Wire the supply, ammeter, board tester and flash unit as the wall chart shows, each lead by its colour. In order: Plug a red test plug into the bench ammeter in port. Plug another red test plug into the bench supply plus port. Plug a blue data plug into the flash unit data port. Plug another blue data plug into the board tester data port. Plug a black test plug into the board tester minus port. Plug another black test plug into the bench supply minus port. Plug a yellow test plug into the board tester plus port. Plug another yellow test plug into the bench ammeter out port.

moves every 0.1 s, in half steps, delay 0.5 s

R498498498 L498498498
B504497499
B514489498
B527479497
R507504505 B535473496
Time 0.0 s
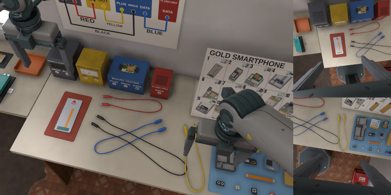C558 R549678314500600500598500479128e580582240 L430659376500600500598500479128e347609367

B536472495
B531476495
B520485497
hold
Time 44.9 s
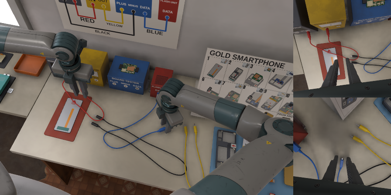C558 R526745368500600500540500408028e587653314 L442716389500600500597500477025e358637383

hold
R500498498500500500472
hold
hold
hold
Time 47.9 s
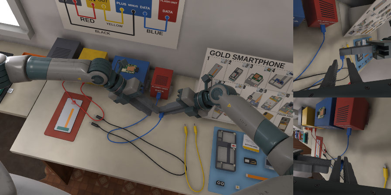C558 R520724376431571516569571484009e599657289 L513717371569571484569429485030e381669380

L526524488
L521522493
L515516495
L509510496
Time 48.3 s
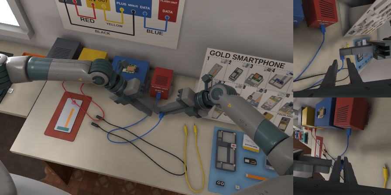C558 R520724376431571516569571484009e599657289 L514718370569571484569429484030e383670379

hold
L502500498
hold
hold
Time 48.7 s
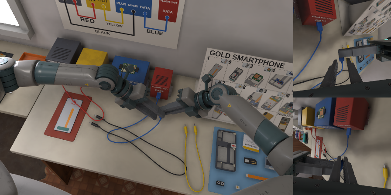C558 R520724376431571516569571484009e599657289 L519723369569571484569429484030e388673378

hold
hold
hold
L495496497
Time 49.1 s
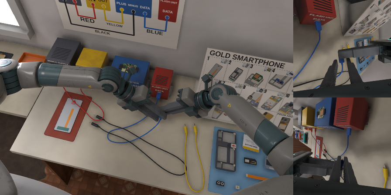C558 R520724376431571516569571484009e599657289 L520724369569571485569429484030e389673378

hold
hold
hold
L498498498500500500470
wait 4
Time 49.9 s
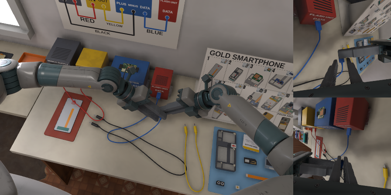C558 R520724376431571516569571484009e599657289 L520724368569571485569429484030e388673378

hold
R498498498500500500516
hold
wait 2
R503492497
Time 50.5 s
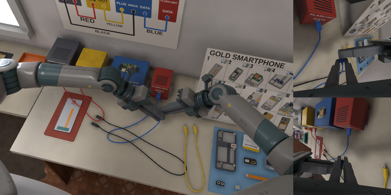C558 R520724376431571516569571484009e599657289 L520724368569571485569429484016e388673378

R511484494
R524472487499500496500 L496498501500500502500
R536462478497500488500 L493500504501500504500
R541462454494498471500 L477504517503500516500
R539472424489498447500 L451512539508500535500
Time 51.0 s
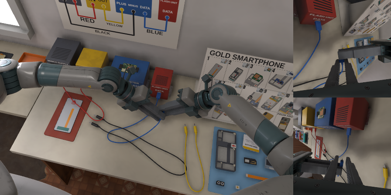C558 R520724376431571516569571484025e599657289 L520724369569571485569429484016e388673378

R536482400482498426500 L424518566513500552500
R536490390479500412500 L405524582516500566500
R533492399482500416500 L401526589516500572500
R528492420485500432500e481472562 L406526588515500570500
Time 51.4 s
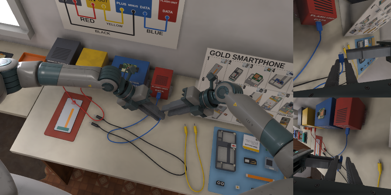C558 R526719372437576515574565483025e602652285 L519724370566573485572432484016e389672379

R519492447490500455500e480482551 L426528582513500561500
R508494472493500477500e487492534 L450530570512500545500
R501498487496500491500e494494518 L471528555509500531500
Re494500511 L484524540506500519500
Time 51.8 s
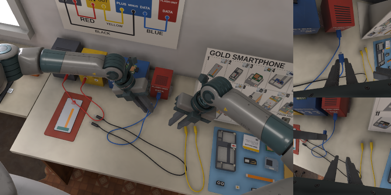C558 R532717354479598505595521478025e603642288 L504729383536593492591464479016e395657383

L493514524504500511500
L494506511
hold
hold
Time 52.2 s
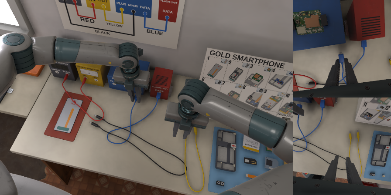C558 R535716347499600500597501478025e601639294 L494735397505600498597495478016e408650383

hold
hold
L500498502500498500500
L502496508500496500500
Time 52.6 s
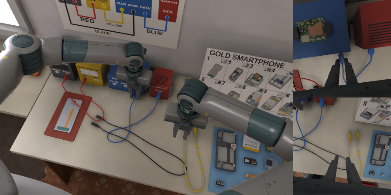C558 R535716347500600500597500478025e601639295 L493737400500600500597500478016e411650382

L502496508
L500496508
L499500504
L499502504
L499502504
L499502506
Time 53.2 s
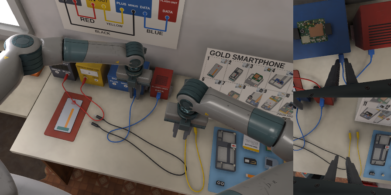C558 R535716347500600500597500478025e601639295 L493736401500600500598500479016e412650382

R498498500 L501502512
L502500518
L500500518
hold
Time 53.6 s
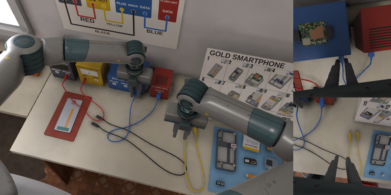C558 R535716347500600500597500478025e601639295 L494736402500600500598500479016e413651382

hold
hold
hold
L501500514
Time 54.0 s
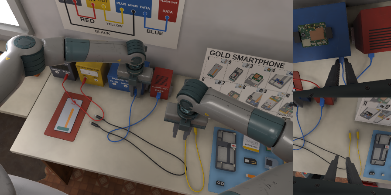C558 R535716347500600500597500478025e601639295 L494736403499600499598500479016e414651381

L502500518
hold
hold
hold
L501500512
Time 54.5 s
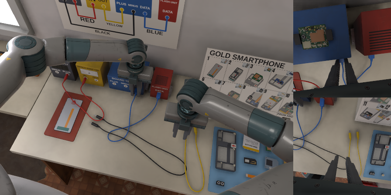C558 R535716347500600500597500478025e601639295 L494736404499600499598500479016e414651381

L499500504
L498500500
L497498497
L497498495
hold
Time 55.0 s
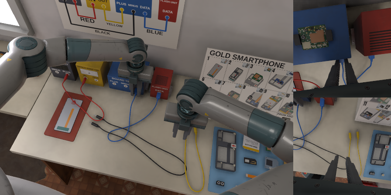C558 R535716347500600500597500478025e601639295 L494737404499600498598501479016e415651381

hold
hold
L497498497500500500512
hold
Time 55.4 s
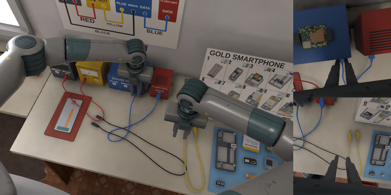C558 R535716347500600500597500478025e601639295 L494737404500600500598500479016e413651382

hold
hold
hold
L498498500
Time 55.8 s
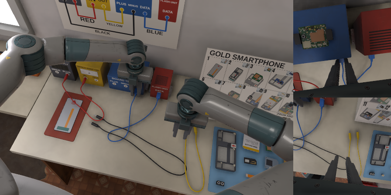C558 R535716347500600500597500478025e601639295 L494737404500600501598500479016e413651382

L498490498
L497478495
L492466481500494500500
L484460463500482500500
L473466451500460500500
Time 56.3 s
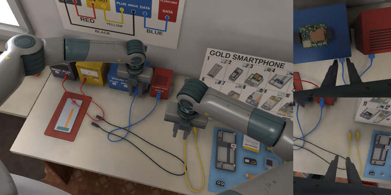C558 R535716347500600500597500478025e601639295 L494737404500600500598500479028e413651382

L463480451500432500500
L455494452498412500500
L451502455498402500500
L451504455498398500500
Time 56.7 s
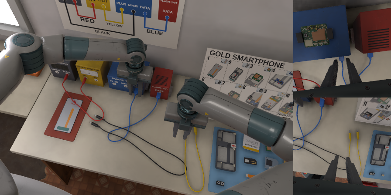C558 R535716347500600500597500478025e601639295 L493733402500600501598500481028e411648383

L451502455500398500500
L459502460500408500500
L464502467498426500500
L477502478498450500500
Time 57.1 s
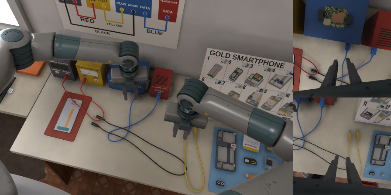C558 R535716347500600500597500478025e601639295 L487730393500600501597500524028e402648385

L487500488
hold
hold
hold
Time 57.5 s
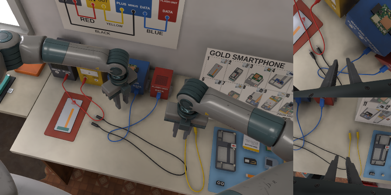C558 R535716347500600500597500478025e601639295 L479731386500600501565500576028e394651385

L490506492500498500500
L480514482
L465530469500496498500
L457540460500494498500e462522496
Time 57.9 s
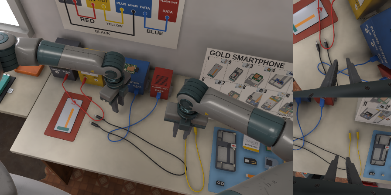C558 R535716347500600500597500478025e601639295 L477731384499600500552501585028e393651385

L454546457500494500500
L459544462500494500500
L471542471
L484538483
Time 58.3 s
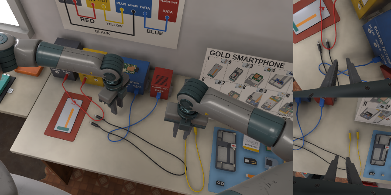C558 R535716347500600500597500478025e601639295 L474734381500600500551500586028e390653385

L492528493
L498520498
L498510500
hold
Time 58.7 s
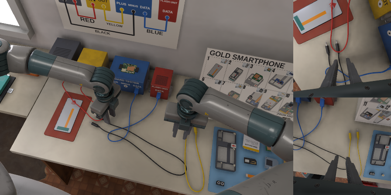C558 R535716347500600500597500478025e601639295 L467743374500600500548500588028e384658384

hold
L498498498500500500472
hold
hold
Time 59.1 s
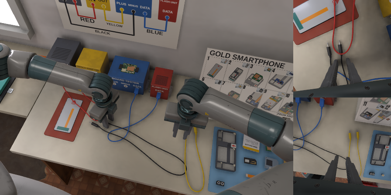C558 R535716347500600500597500478025e601639294 L466747374500600500548500588028e384661383

hold
L500498498
L502492500
L510486500
